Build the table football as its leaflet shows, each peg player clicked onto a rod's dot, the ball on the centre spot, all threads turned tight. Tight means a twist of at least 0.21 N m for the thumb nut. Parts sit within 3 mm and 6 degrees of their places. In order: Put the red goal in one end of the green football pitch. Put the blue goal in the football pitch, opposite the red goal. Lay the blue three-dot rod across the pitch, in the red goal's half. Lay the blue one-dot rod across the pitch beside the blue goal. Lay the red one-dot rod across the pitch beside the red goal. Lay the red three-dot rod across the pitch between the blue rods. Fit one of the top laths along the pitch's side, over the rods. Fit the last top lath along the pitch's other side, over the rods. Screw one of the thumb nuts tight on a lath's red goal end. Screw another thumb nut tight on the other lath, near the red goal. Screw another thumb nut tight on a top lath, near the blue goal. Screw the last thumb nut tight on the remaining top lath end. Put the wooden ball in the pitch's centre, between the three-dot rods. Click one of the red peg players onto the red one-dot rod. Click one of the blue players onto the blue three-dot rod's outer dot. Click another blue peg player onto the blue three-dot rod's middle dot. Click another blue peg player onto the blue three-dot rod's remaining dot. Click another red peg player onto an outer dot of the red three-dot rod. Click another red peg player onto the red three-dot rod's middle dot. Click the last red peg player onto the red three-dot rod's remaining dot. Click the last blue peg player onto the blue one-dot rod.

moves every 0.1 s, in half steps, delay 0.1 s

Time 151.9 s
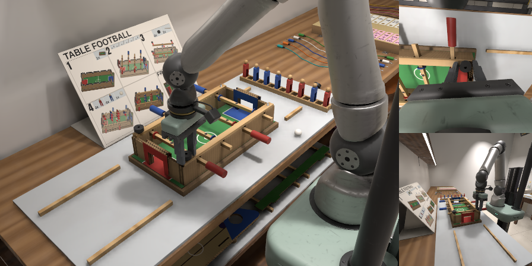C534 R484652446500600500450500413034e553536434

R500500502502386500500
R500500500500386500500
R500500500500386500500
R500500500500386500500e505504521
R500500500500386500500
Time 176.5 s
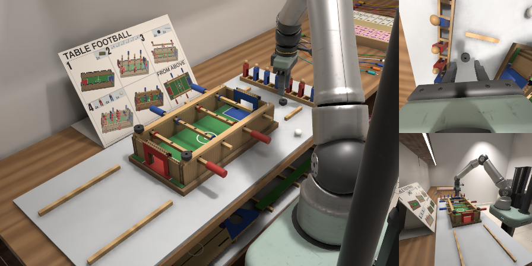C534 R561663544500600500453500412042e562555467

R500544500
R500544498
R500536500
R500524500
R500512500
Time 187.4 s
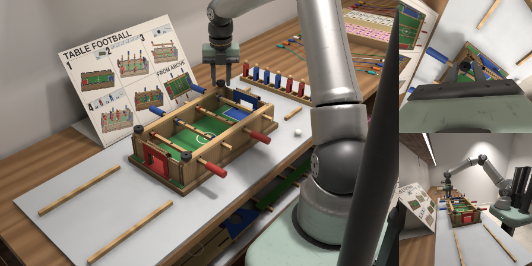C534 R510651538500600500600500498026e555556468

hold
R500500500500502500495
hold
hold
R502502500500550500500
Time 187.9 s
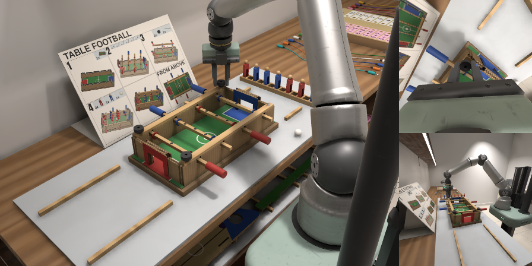C534 R510651538500600500600500499026e556556468

R502502500500600500500
R502502500500616500500
R502502500500618500500
R502502500500620500500
R502502500500620500500
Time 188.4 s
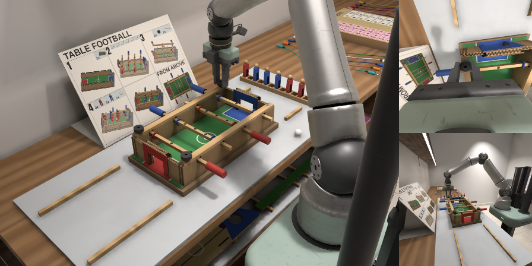C534 R510651538500600500560500420026e550554466

R502502500500618500500
R502502500500618500500
R502502500498618500500
R502502500498618500500
R502502500498620500500
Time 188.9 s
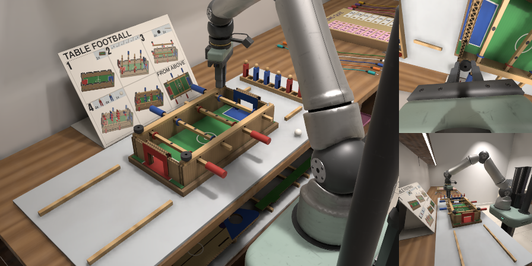C534 R510651538500600500454500411026e542554462

R502502500498620500500
R502502498500618500500
R502502498500618500500
R502502498498618500500
R502502498498618500500
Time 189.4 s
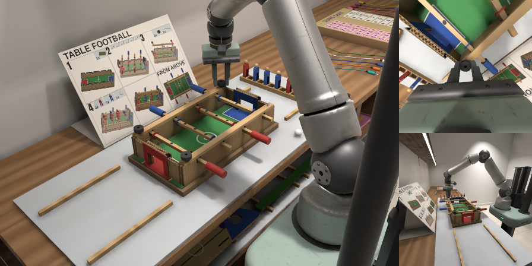C534 R510651538500600501400500504026e534554459

R502502498498618500500
R502502498500618500500
R500502498500618500500
R500502498500618500500
R500502500500618500500
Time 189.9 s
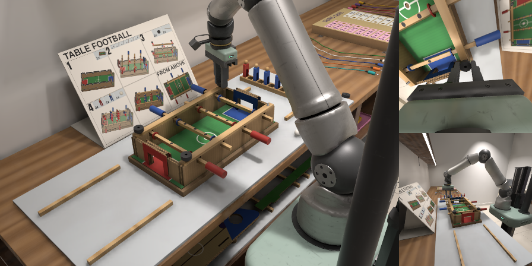C534 R510652538500600500460500592026e526555457

R500502500500618500500
R500502500500618500500
R500502500500610502500
R500502500500576502500
R500502500500540500510
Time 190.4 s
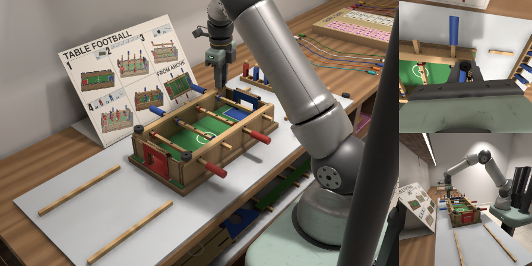C534 R510652538500600500560500580026e518559454

R500502500500516500509
hold
hold
R500500500500492500500
R500500500500450500500
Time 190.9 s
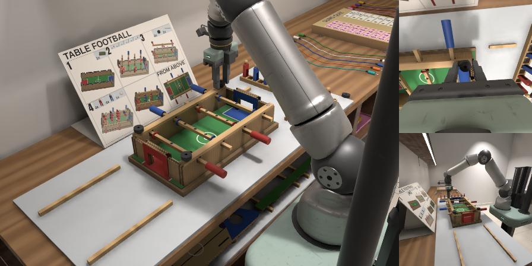C534 R510652538500600500568500573035e516559454

R500498500500406500500
R500498500500386500500
R500500500500382500500
R500500500500382500500
R500500500500382500500
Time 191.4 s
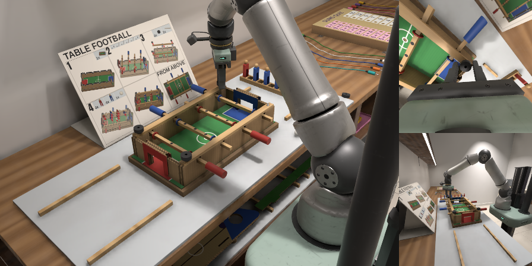C534 R510652538500600500483500599035e523557456

R500500500500382500500
R500500500500382500500
R500500500500384500500
R500500500500384500500
R500498500500382500500
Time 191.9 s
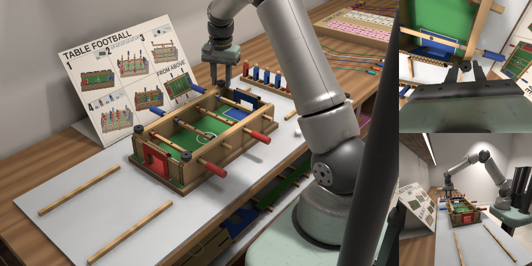C534 R510652538500600500408500539035e531554458

R500500500500382500500
R500500500500382500500
R500500500502382500500
R500500500502382500500
R500500500500382500500
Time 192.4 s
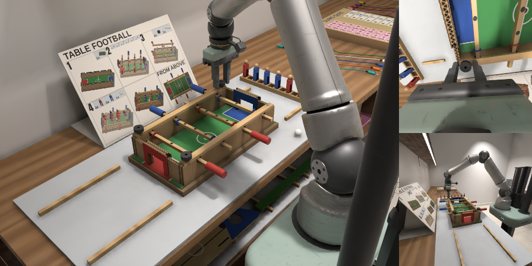C534 R510652538500600501433500426035e539554461

R500500500500382500500
R500500500500382500500
R500500500500384498500
R500500500500384498500
R500500500500382500500
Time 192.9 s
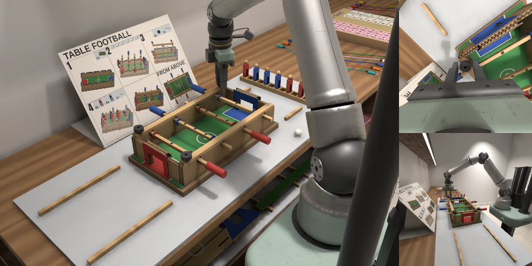C534 R510652538500600500538500407035e547554464

R500500500500382500500
R500502500500382500500
R500502500500390500500
R500500500500422500500
R500498500500460500488
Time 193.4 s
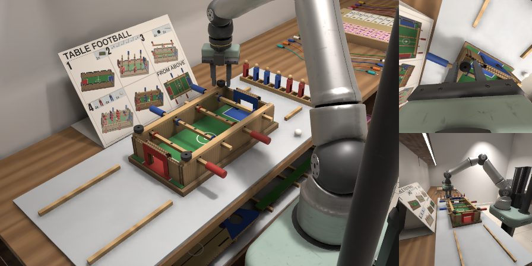C534 R510652538500600500599500488035e554556468

R500500500500484500500
hold
R500500500500500500494
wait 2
R500500500500550500500
R500500500500600500500
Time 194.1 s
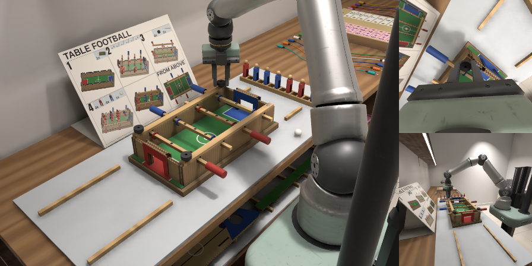C534 R510652538500600500600500500026e555556468

R500500500500616500500
R502500500500618500500
R502500500500618500500
R502500500500618500500
R502500500500618500500
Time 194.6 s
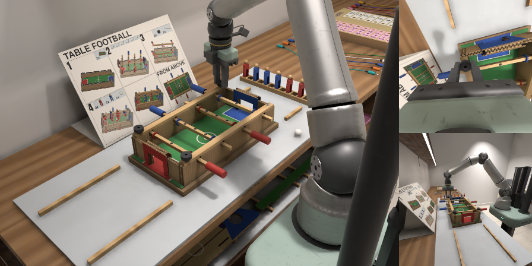C534 R510652538500600500559500420026e548554465

R502500500500618500500
R502500500500618500500
R502502500498618500500
R502502500498618500500
R502502500500618500500
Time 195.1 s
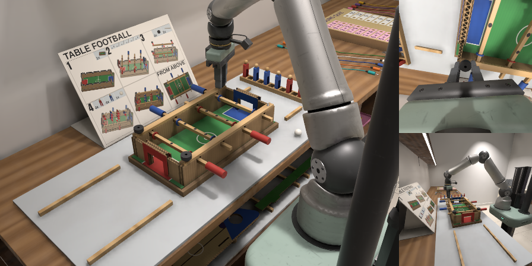C534 R510652538500600501453500412026e540554462

R502502500500618500500
R502502500498618500500
R502502500498618500500
R502502500500618500500
R502502500500618500500
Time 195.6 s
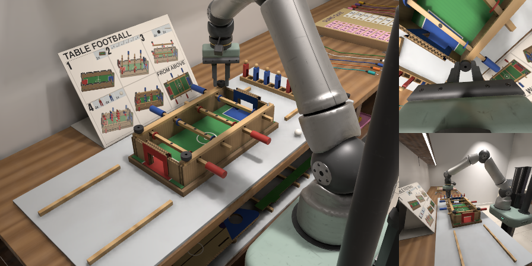C534 R510652538499600500401499515026e533554459

R502502500500618500500
R500502500500618500500
R500502500500618500500
R500502500500616500500
R500502500498618500500
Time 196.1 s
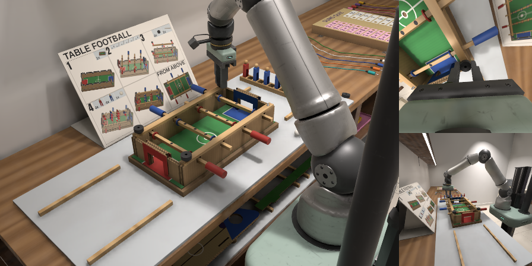C534 R510652538500600501471499596026e524556456

R500502500498618500500
R500502500500610500500
R500502500500578500500
R500500500500540500510
R500500500500516500508
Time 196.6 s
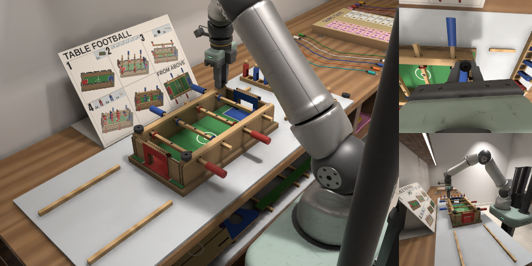C534 R510652538499600500560500580026e517559454

hold
hold
R500502500500490500500
R500502500500450498500
R502500500500406498500
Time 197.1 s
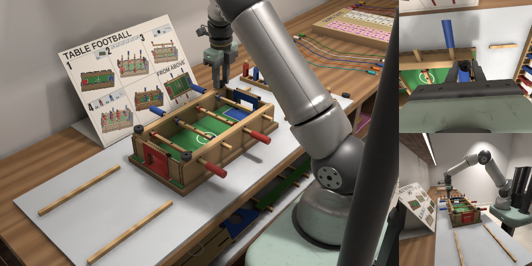C534 R510652538500600500567500574034e516559454

R500498500500386500500
R500498500500382502500
R500500500500382500500
R500500500500382500500
R498500500500382500500
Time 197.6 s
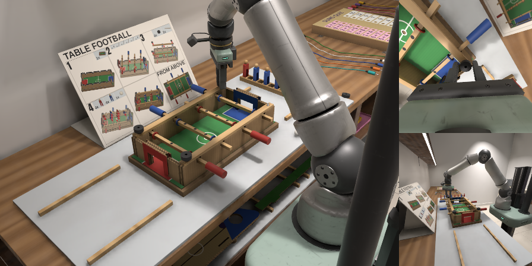C534 R510652538500600500473500596034e524556456

R500500500500382500500
R500500500500382500500
R500500500500384500500
R500500500500384500500
R500500500500382500500
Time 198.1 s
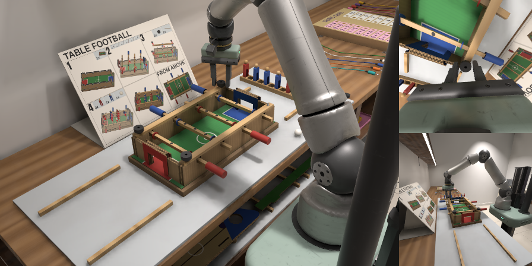C534 R510652538500600500401500517034e533554459

R500500500500382500500
R500498500500382500500
R500500500500382500500
R500500500500382500500
R500500500500384500500
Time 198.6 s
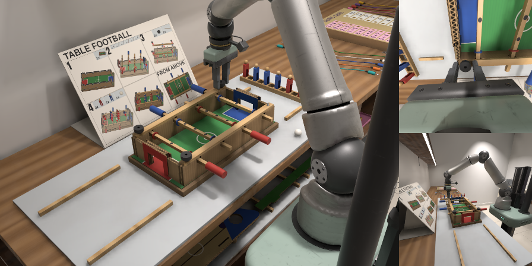C534 R510652538500600500442500419034e540554462

R500500500502382500500
R500500500502382500500
R500500500500384500500
R500500500500382500500
R500500500500382500500
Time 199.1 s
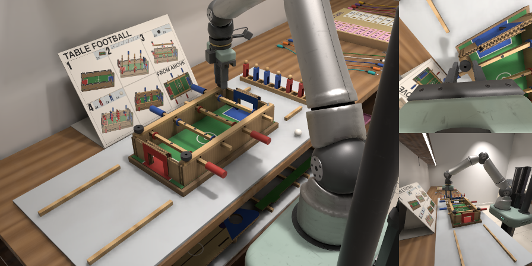C534 R510652538500600500548500412034e548554465

R500500500500382500500
R500502500500390500500
R500500500500424500500
R500500500500460500488
R500500500500484500500
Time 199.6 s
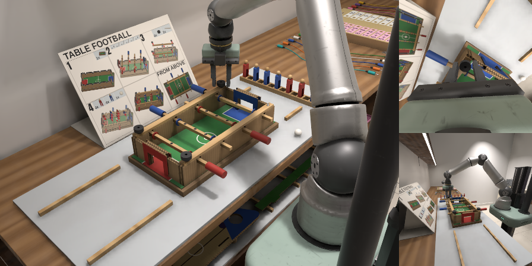C534 R510652538500600500600500492034e555556468

hold
hold
R500500500500500500494
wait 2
R500500500500550500500
R500500500500600500500
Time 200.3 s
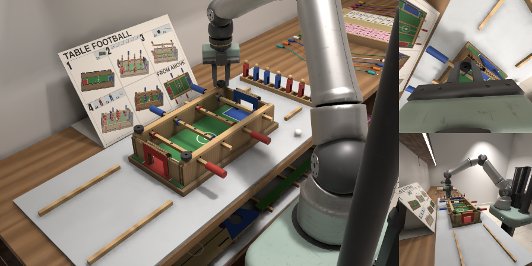C534 R510652538500600500600500494026e555556469

R500500500500616500500
R502500500500618500500
R502500500500618500500
R502500500500618500500
R502500500500618500500
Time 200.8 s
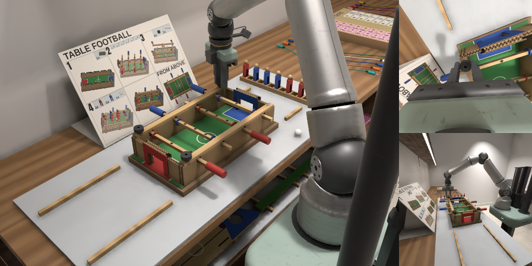C534 R510652538499600500540500408026e548554465

R502500500500618500500
R502500500500618498500
R502500500498618500500
R502500500498618500500
R502500500500618500500
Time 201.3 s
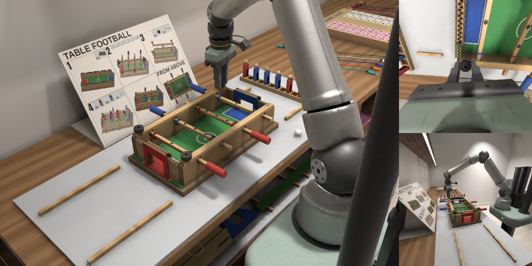C534 R510652538499600500435500424026e540554462

R502500500500618500500
R502500500500616500500
R502500500498618500500
R502500500498618500500
R500500500500618500500
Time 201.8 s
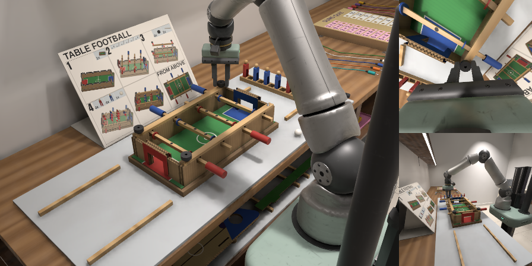C534 R510652538500600500401500515026e533554459

R500500500500618500500
R500502500500618500500
R502502500500618500500
R502502500500618500500
R500502500500616500500
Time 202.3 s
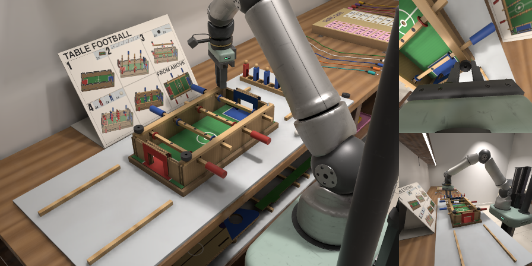C534 R510652538499600500481500598026e524556456

R500502500498618500500
R500502500498612500500
R500500500500578500500
R500500500500540498510
R500500500500516498508
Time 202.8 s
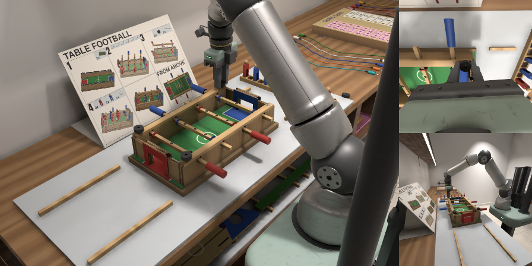C534 R510652538499600500566500575026e517559454

hold
hold
R500502500500490500500
R500502500500450500500
R502500500500408500500
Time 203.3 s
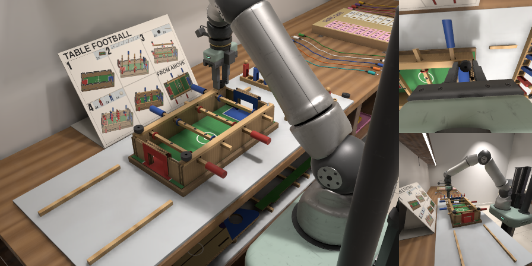C534 R510652538500600500567500574034e516560454

R500498500500388500500
R500498500500384500500
R500500500500384500500
R500500500500384500500
R500500500500386500500
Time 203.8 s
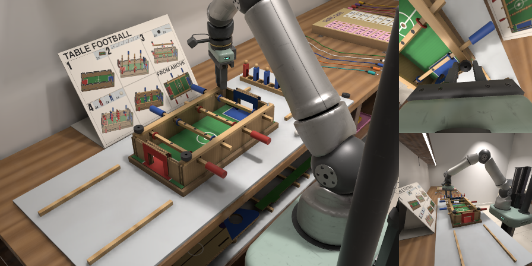C534 R510652538500600500464500593034e524556456

R500500500500386500500
R500500500500384500500
R500500500500384500500
R500500500500384500500
R500500500500384500500
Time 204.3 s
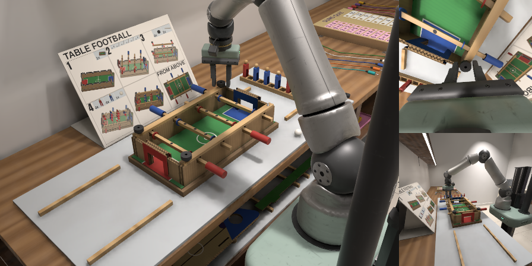C534 R510652538500600500401500510034e532554459

R500500500500384500500
R500498500500384500500
R500500500500386500500
R500500500500386498500
R500500500500384498500
